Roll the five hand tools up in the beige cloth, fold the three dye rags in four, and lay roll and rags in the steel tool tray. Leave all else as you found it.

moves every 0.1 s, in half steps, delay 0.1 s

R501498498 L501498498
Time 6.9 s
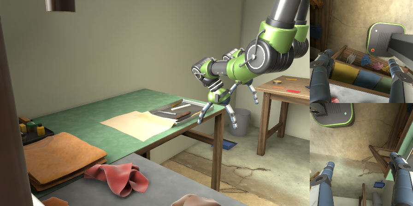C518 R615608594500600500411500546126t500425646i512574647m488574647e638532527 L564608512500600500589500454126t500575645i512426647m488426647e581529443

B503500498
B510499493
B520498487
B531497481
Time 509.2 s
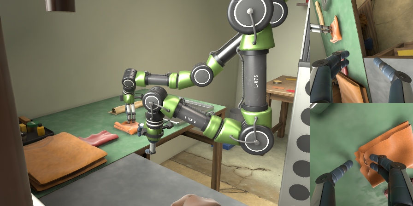C518 R465629582503600490530490405039t500471645i512527647m488527647e554565556 L488620492472571565529570435057t500538645i512464647m488463646e579592445

R509484494
R511482491
R511484488
R511490484498500499500
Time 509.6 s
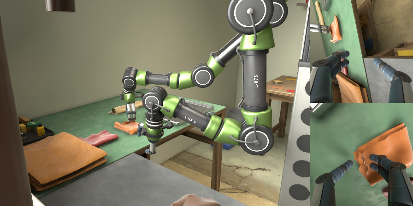C518 R466627581503600490530490405039t500471645i512527647m488527647e555566556 L488620492472571565529570435057t500538645i512464647m488463646e579592445

R512496479
R513500477
R516500477
R516502477
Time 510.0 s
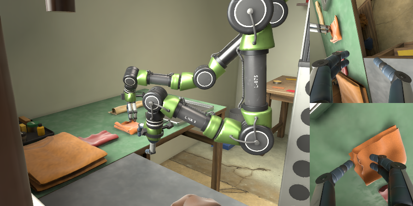C518 R467626578503599490530489405039t500471645i512527647m488527647e557568554 L488620492472571565529570435057t500538645i512464647m488463646e579592445

R515504479
R512510482
R509510487
R507510493
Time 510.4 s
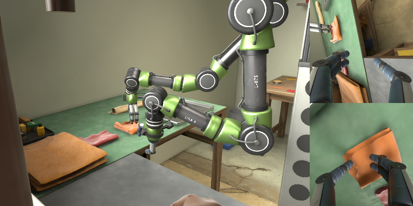C518 R470627574503599490530489405039t500471645i512527647m488527647e559570553 L488620492472571565529570435057t500538645i512464647m488463646e579592445

R505508496
hold
R503502499
hold
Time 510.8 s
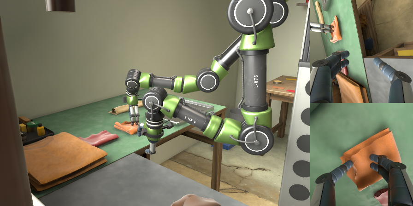C518 R470629573503599490530489405039t500471645i512527647m488527647e560571552 L488620492472571565529570435057t500538645i512464647m488463646e579592445

hold
R501498503
R500498507
R499498512
R498500518
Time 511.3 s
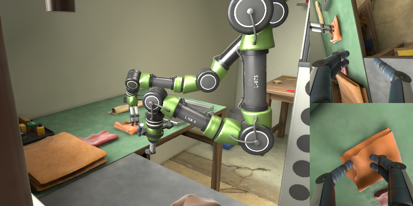C518 R470629573503599490530489405039t500471645i512527647m488527647e560571552 L488620492472571565529570435057t500538645i512464647m488463646e579592445

R495500521502500501500
R496500524
R496500524
R496498524
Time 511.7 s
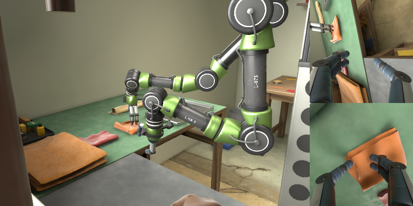C518 R469629577503599490530490405039t500471645i512527647m488527647e559570554 L488620492472571565529570435057t500538645i512464647m488463646e579592445

R496500524
R496500524
R496500524
R497500522
